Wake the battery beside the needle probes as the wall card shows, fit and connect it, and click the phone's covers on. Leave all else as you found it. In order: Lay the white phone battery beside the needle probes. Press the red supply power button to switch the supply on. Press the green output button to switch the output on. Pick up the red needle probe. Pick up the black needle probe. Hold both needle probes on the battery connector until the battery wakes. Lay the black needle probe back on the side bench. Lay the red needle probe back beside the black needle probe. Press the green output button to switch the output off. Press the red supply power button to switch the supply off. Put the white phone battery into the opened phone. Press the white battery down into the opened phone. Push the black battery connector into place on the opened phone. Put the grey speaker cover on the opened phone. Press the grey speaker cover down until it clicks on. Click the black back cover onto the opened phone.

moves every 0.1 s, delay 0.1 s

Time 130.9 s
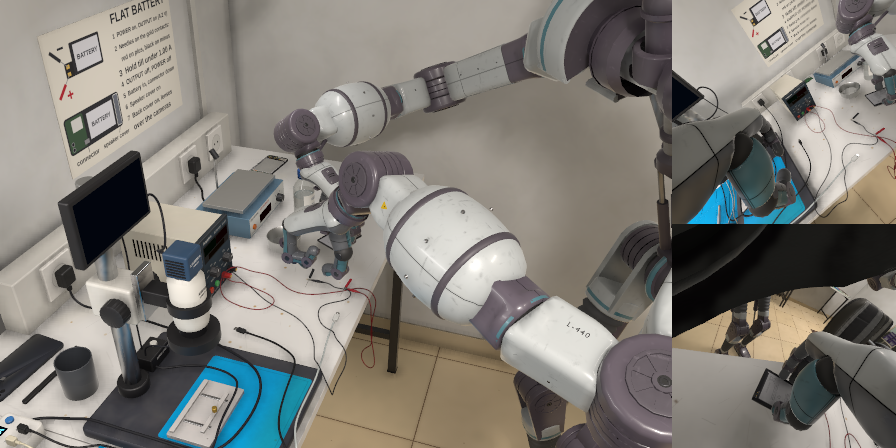C532 R498700559500600501566500424041t521530652i530589654m506593654e564643641 L488663469500600500587500451012t524464634i526419635m509445592e578629364

R503496503500519500500
R503496504499519500500e517484519
R503497504499519500500
R503496504499519501500
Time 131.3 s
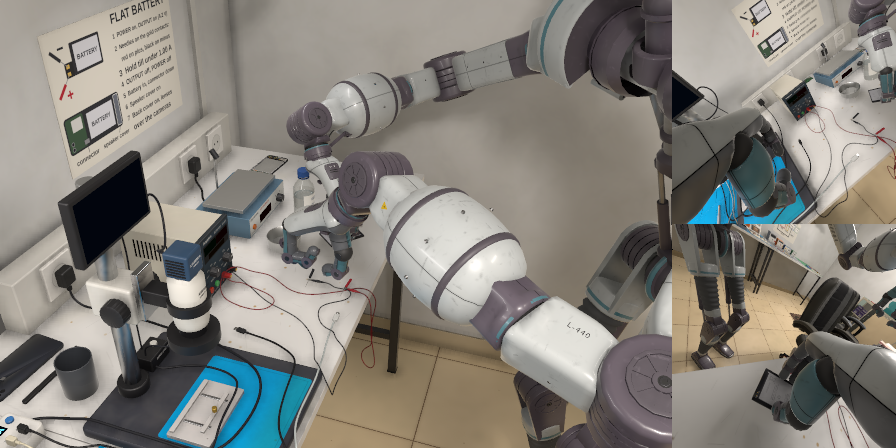C532 R500698560501600501542500409041t521530652i530589654m506593654e571639648 L488663469500600500587500451012t524464634i526419635m509445592e578629364

R503497503500519501500
R503497503500517500500
R502498502499511500500
hold
